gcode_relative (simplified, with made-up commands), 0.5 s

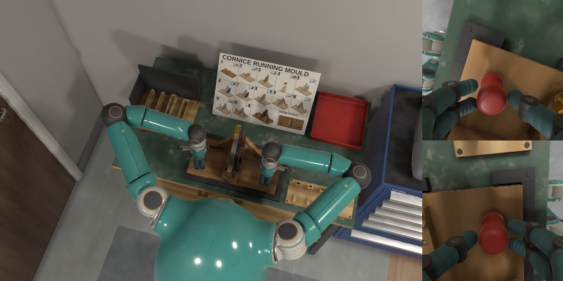R 366 -113 79, 0 0 -100, -100 3 0, 33, tips 0 -26 145, 12 25 147, -12 25 147. L 363 168 80, 0 0 -100, 95 30 0, 32, tips 0 25 146, 12 -24 146, -12 -24 147. Base. Camera -292 -128 1718, 41 15 -90, 28 -96 -3

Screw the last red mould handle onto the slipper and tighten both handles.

T1 G91 G1 X-0.2 Y1.2 Z0.0 A0.0 B0.1 C59.1 S32.9
T2 G91 G1 X-0.8 Y1.2 Z0.3 A-0.1 B-0.1 C56.1 S32.4
